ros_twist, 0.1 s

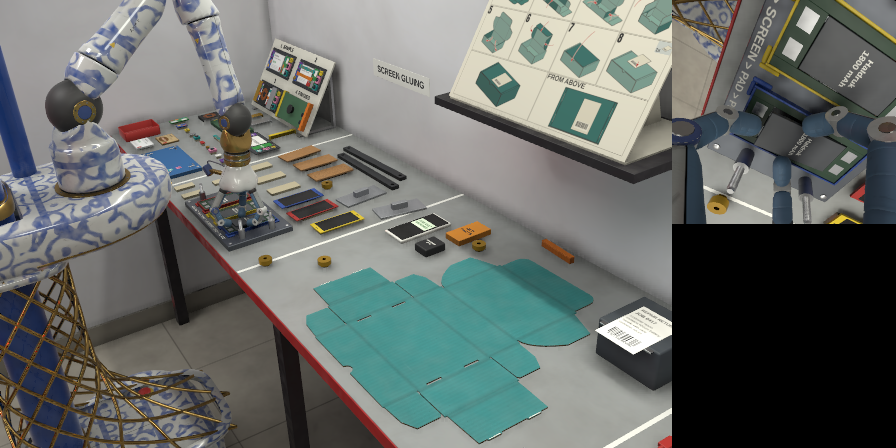R 353 -72 26, -9 -1 -100, 100 1 -9, 42, tips 0 -31 135, 25 12 133, -25 12 133. Base. Camera -137 -1538 808, 40 79 -47, 87 -48 -7

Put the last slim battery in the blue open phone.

twist: {linear: {x: 0.006, y: -0.002, z: -0.002}, angular: {x: 0.00, y: 0.00, z: 0.00}}
gripper: {position: 0.026}
thumb: {thumb_x: 0.000, thumb_y: 0.000, thumb_z: 0.000}
index: {index_x: 0.000, index_y: 0.000, index_z: 0.000}
middle: {middle_x: 0.000, middle_y: 0.000, middle_z: 0.000}
cmd_vel: {linear: {x: 0.000, y: 0.000}, angular: {z: 0.00}}
